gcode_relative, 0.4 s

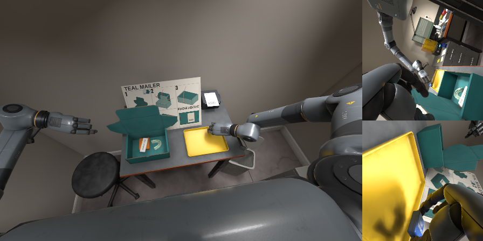R 489 -262 903, 67 1 -74, 8 99 9, 21, tips 16 20 123, 26 71 125, 6 45 64, -13 42 58. L 467 332 1096, 32 -50 -81, 48 82 -32, 17, tips 17 -23 123, 26 -69 125, 6 -44 75, -13 -40 67. Base. Head -9 57. Camera 119 -10 1616, 53 -8 -84, -15 -99 0

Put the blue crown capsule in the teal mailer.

T1 G91 G1 X-6.7 Y62.7 Z22.3 A0.1 B0.5 C-2.3 S6.4
